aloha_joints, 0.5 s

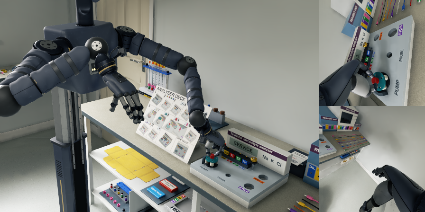R joints 68 61 -46 126 64 -96 53, 487 -257 459, 0 0 -100, 100 0 0, 96, tips 15 -12 123, 21 106 124, 4 106 125, -13 107 122, -28 104 102. L joints 70 26 -106 73 44 -79 94, 585 238 107, -22 20 -95, -81 -59 7, 7, tips 16 -30 124, 17 -59 125, 6 -45 62, -10 -43 56, -22 -42 51. Torso joints 917. Base. Camera 1116 -1002 894, -52 76 -39, 82 57 3
[1.222, 0.450, -1.856, 1.266, 0.772, -1.372, 1.648, 0.07, 0.016, -0.030, 0.124, 0.017, -0.059, 0.125, 0.006, -0.045, 0.062, -0.010, -0.043, 0.056, -0.022, -0.042, 0.051, 1.186, 1.066, -0.797, 2.196, 1.113, -1.671, 0.923, 1.00, 0.015, -0.012, 0.123, 0.021, 0.106, 0.124, 0.004, 0.106, 0.125, -0.013, 0.107, 0.122, -0.028, 0.104, 0.102, 0.917, 0.000, 0.000, 0.000]

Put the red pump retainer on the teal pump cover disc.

[1.220, 0.449, -1.856, 1.264, 0.770, -1.370, 1.649, 0.00, 0.018, -0.039, 0.121, 0.018, -0.051, 0.122, 0.006, -0.045, 0.062, -0.010, -0.044, 0.056, -0.021, -0.041, 0.051, 1.186, 1.067, -0.797, 2.195, 1.113, -1.670, 0.922, 1.00, 0.015, -0.012, 0.123, 0.021, 0.106, 0.124, 0.004, 0.106, 0.125, -0.013, 0.107, 0.122, -0.028, 0.104, 0.102, 0.917, 0.000, 0.000, 0.000]
